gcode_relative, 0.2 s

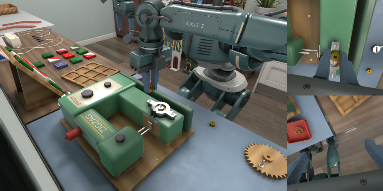R 347 -230 236, 0 0 -100, 0 -100 0, 110. L 465 158 170, 0 0 -100, -100 -6 0, 17. Base. Camera 723 543 471, -42 -69 -58, -85 53 -1

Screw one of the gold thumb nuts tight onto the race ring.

T2 G91 G1 X0.3 Y-0.2 Z-10.4 A0.0 B0.0 C0.0 S0.2
